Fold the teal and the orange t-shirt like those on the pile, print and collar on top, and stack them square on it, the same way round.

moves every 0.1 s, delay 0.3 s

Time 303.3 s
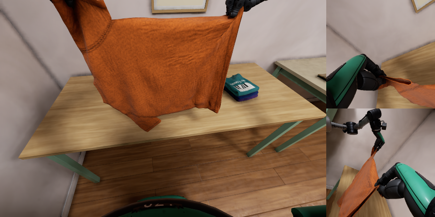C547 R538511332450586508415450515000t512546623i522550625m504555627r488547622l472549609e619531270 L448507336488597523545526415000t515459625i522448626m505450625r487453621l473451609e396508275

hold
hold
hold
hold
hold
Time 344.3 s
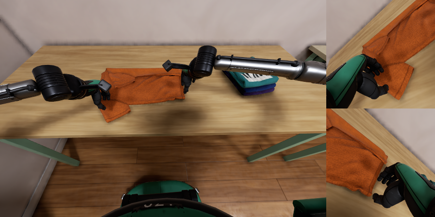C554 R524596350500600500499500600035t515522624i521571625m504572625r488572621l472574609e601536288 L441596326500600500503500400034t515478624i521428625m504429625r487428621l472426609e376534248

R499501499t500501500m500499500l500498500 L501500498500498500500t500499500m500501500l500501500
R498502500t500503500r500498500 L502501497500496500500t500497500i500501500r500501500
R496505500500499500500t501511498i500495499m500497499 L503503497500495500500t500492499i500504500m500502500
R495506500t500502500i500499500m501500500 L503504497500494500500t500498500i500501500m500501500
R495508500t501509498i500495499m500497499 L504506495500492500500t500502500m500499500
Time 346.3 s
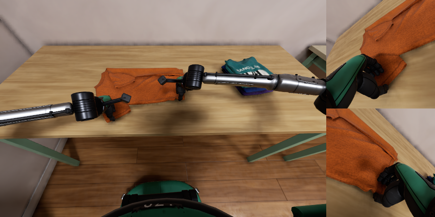C554 R520610350500600500497500600031t515524624i521570625m504570625r488570621l472572609e597542290 L445611321500600501534500406032t515477624i521429625m504430625r487428621l472427609e381541256

R500502505t500505500i500495500m500495500r500496500l500495500 L498502505t500495500i500504500m500504500r500504500l500505500
R500502506i500496500m500495500l500495500 L498502506r500504500l500505500
R500501505t500504500i500496500m500496500r500496500l501495500 L498502505t500496500i500503501m500503501r500504500l500505500
R500501504t500504500i500497500m500496500r500496500l501495500e498497502 L498501504t500496500i500502501m500503501r500504500l500505500
R500501504i500497500m500496500r500496500l500495500 L498501503i500502501m500503501r500504500l500505500e502496503
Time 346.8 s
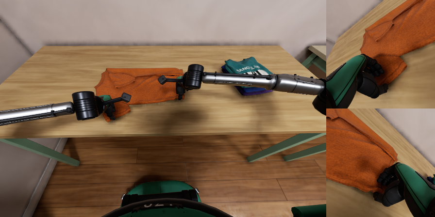C554 R520610352500600500497500600023t515527624i521565625m504565625r488567621l472569609e596543290 L444611323500600501534501406025t515474624i521434625m504433624r487431621l472430609e381541257

R500501503t500504500i500497501m500496501r500496500l500495500 L498502503t500496500i500503500m500504500r500504500l500505500
R500501503t500504500m500496501r500496500l500495500 L499502503t500496500i500503500m500504500r500504500l500505500
Rt500504500i500498501m500496501r500496500l500495500 L499502502t500496500i500503501m500504501r500504500l500505500
Rt500504500i500496500m500495500r500496500l500495500 Lt500496500i500502501m500503501r500504500l500505500
R500502501t500505500i500496500m500495500r500496500l500495500 Lt500496500i500503501m500504501r500504500l500505500
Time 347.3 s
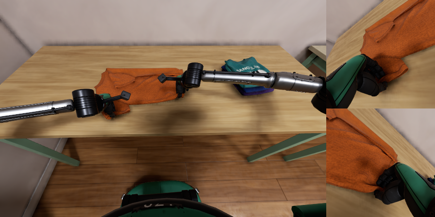C554 R520610354500600500497500600011t515532624i521558625m504558625r488562621l472561609e595542291 L444611325500600501534501406013t515468624i521441625m504440624r487437621l472438609e381540258

Rt500505500i500495500m500495500r500496500l500495500 Lt500495500i500505500m500505500r500504500l500505500
Rt500506500i500495500m500495500r500496500l500495500 Lt500495500i500505500m500505500r500504500l500506500
Rt500507500i500495500m500494500r500496500l500495500 Lt499495500i500506500m500505500r500504500l500506500
Rt500503499i500494498r500496500 Lt499494500i500506499m500505500r500505500
Rt502522492i499489496m501494497r500493500 Lt499492499i500506498m500505499r500505500
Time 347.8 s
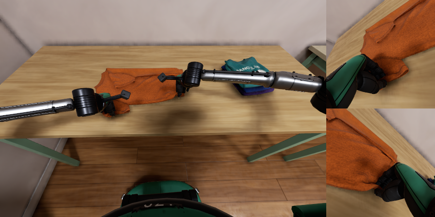C554 R520610355500600500497500600002t515536625i521554626m504552626r488555621l472554609e595542291 L444611325500600501534501406002t516464625i521446626m504446625r487443621l472446609e381540258

Rt504540481i498480491m501489494 Lt500493499i500504499m500501500r500506500
Rt507552470i497476487m502486492 Lt502477491i499513495m500505497r500505500
Rm502486492 Lt504462480i497521490m501510494
Ri497474486 Lt507453470i496528485m501513492
Lm501513493
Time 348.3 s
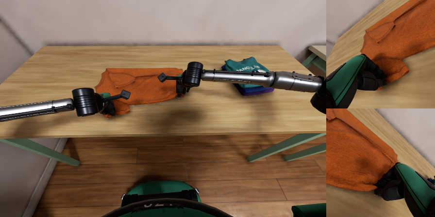C554 R520610354500600500497500600000t515536626i521549625m502548625r487547621l472549609e595542291 L444611325500600501534501406000t515462626i522448626m504449626r487451622l472451609e381540258

R500502500
hold
L499502500
hold
R500499501 L499498501
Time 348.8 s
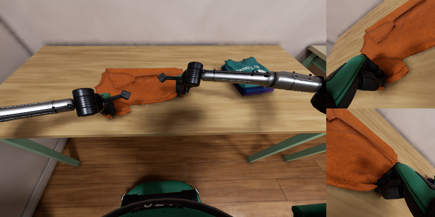C554 R520610354500600500497500600000t515539625i521551626m504548626r488547621l472549609e595542291 L444611325500600501534501406000t515460625i522449626m503452625r487453621l472451609e381540258

R500496501 L499492503499501500500
R500494501 L499487505500503500500
R500493501 L499485506500503500500
R500492501 L500485506500503500500
R500492501 L500484508500503500500t507455472
R500493502499500500500 L500483510500503500500
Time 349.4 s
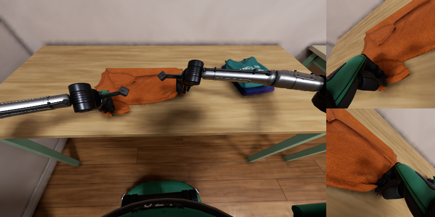C554 R520609354500600500497500600000t515539625i521551626m504548626r488547621l472549609e595541291 L443607326500600500531500405000t515459625i522449626m503452624r487453621l472451609e381539257

R500493503 L500483512500504500500
R500492503 L500483513500504500500
R501492503 L499483514500504500500
R501492503 L499483516500504500500
R500492504 L500483518500504500500
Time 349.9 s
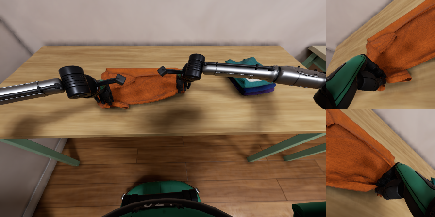C554 R520605355500600499497501600000t515539625i521551626m504548626r488547621l472549609e595540291 L443599332500600500525500403000t515459625i522449626m503452624r487453621l472451609e381536257

R500492504499500500500 L500484520501505500500
R500493504 L500486521501505500500e505493508
R500494504 L499488522500504500500e506493510
R500495505 L499489523500504500500e507495511
R501496505499501500500 L499492524500505500500
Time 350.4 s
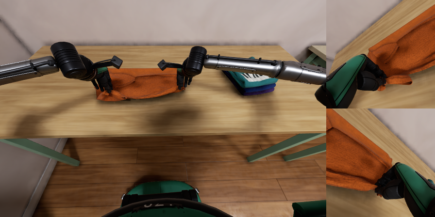C554 R520600357500600498497502600000t515539625i521551626m504548626r488547621l472549609e595538291 L443590341500600500517500402000t515459625i522449626m503452624r487453621l472451609e382534260

R500496506 L499492526501505500500
R500498505 L499496525501505500500
R500499505e497496502 L499499525500505500500
R500499505 L500501524500505499500
R500500505499500500500 L500502524501504499500
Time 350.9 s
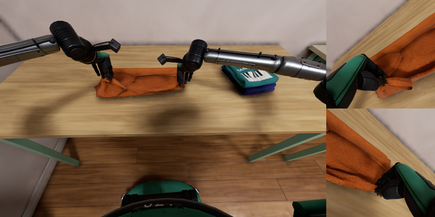C554 R520598360500600497498503600000t515539625i521551626m504548626r488547621l472549609e594537292 L442585354500600500509500400000t515459625i522449626m503452624r487453621l472451609e386531266

R500502504 L499505523501504500500
R500503504 L499507523501505500500
R501504504 L499509521501505500500
R501505504 L499511519501504500500
R500505503 L500512517500504500500e512502511
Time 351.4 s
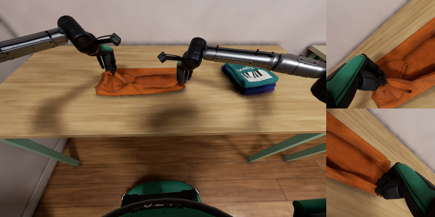C554 R520598363500600496498504600000t515539625i521551626m504548626r488547621l472549609e592537293 L442587368500600500500500400000t515459625i522449626m503452624r487453621l472451609e392532273

R500505503499500500500 L500513516500504500500
R500505503 L500512515501504500500
R500506502 L499514513501504500500
R500506502 L499514511501503500500
R500506502 L500514509500503500500
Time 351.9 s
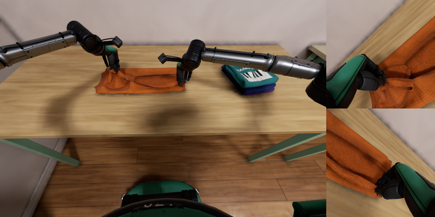C554 R520601365500600495498505600000t515539625i521551626m504548626r488547621l472549609e591538294 L441593378500600500492500400000t515459625i522449626m503452624r487453621l472451609e398534279

R500505501 L500513508500503500500
R500505501 L500512507501503500500
R500505501 L500511505501502500500
R500504500499501500500 L500509504500502500500
R500502500 L500506502
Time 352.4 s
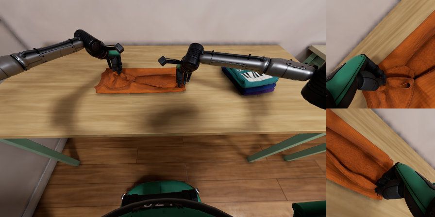C554 R520604366500600495498505600000t515539625i521551626m504548626r488547621l472549609e590539294 L441601383500600500485500401000t515459625i522449626m503452624r487453621l472451609e403539282

R500500500500500500500 L500503501
hold
hold
R500500500
hold
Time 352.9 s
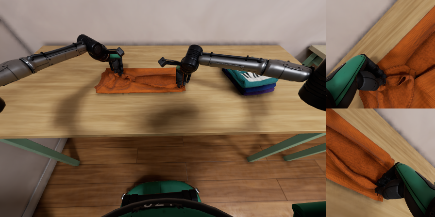C554 R520606366500600495498505600000t515539625i521551626m504548626r488547621l472549609e589540295 L441604385500600500483500401000t515459625i522449626m503452624r487453621l472451609e406541283

R500500501 L500499501
R500499502 L500499503
R500499504501500500500 L500499505
R500500505 L500500506
R501500505 L500500506
R501500505501500500500 L500500506
R501500505 L499499506
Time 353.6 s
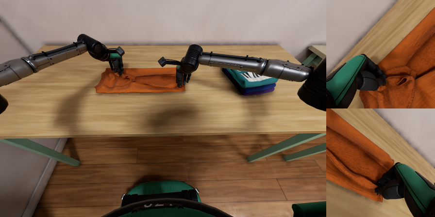C554 R520606367500600495498505600000t515539625i521551626m504548626r488547621l472549609e589540295 L441604386500600500483500401000t515459625i522449626m503452624r487453621l472451609e407541284

R500500504 L500499505
hold
hold
hold
hold
